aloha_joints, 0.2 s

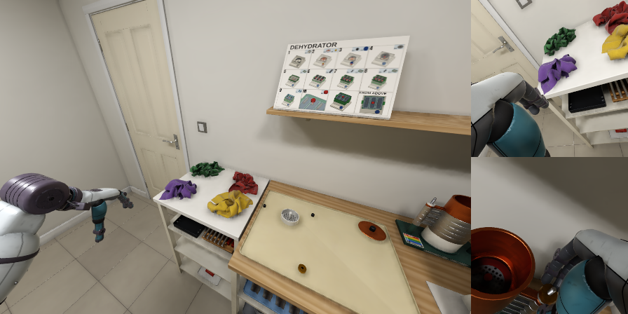R joints 71 63 -44 51 63 -59 6, 758 -838 223, 2 -2 -100, 91 -41 3, 30, tips 21 33 153, 33 83 155, 9 84 155. L joints -9 46 43 131 53 -91 15, 417 551 212, 0 0 -100, -98 -18 0, 119, tips 21 14 152, 30 -130 154, 6 -130 154. Torso joints 555. Base. Camera 133 22 684, 86 22 -47, 25 -97 0
[-0.163, 0.801, 0.749, 2.291, 0.924, -1.590, 0.256, 1.00, 0.021, 0.014, 0.152, 0.030, -0.130, 0.154, 0.006, -0.130, 0.154, 1.247, 1.107, -0.764, 0.886, 1.102, -1.029, 0.102, 0.25, 0.021, 0.033, 0.153, 0.033, 0.083, 0.155, 0.009, 0.084, 0.155, 0.555, 0.000, 0.000, 0.000]

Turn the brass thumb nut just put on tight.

[-0.162, 0.802, 0.747, 2.290, 0.923, -1.590, 0.256, 1.00, 0.021, 0.014, 0.152, 0.030, -0.130, 0.154, 0.006, -0.130, 0.154, 1.297, 1.052, -0.696, 0.702, 1.319, -1.069, -0.414, 0.25, 0.021, 0.033, 0.153, 0.033, 0.083, 0.155, 0.009, 0.083, 0.155, 0.555, 0.000, 0.000, 0.000]
